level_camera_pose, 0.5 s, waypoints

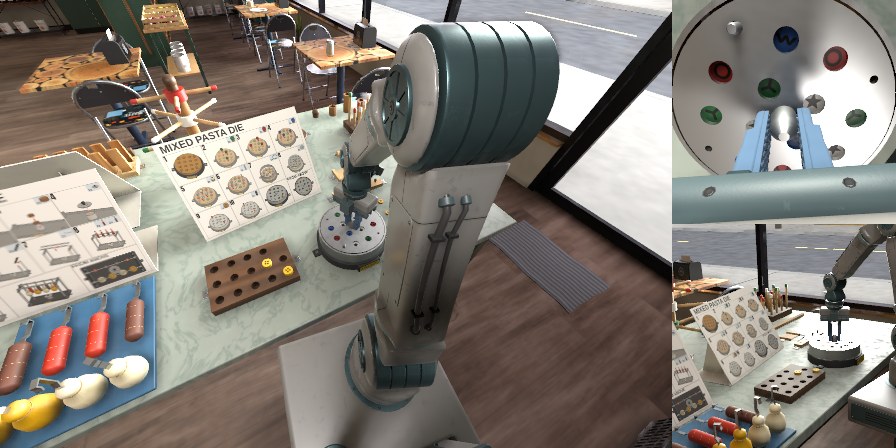R 49 542 450, -1 100 -1, 77 0 -64, 21. Camera 627, 0 77 63, 100 0 0
R512635363499600499577500436021

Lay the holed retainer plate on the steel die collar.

R512636363499600499577500436034
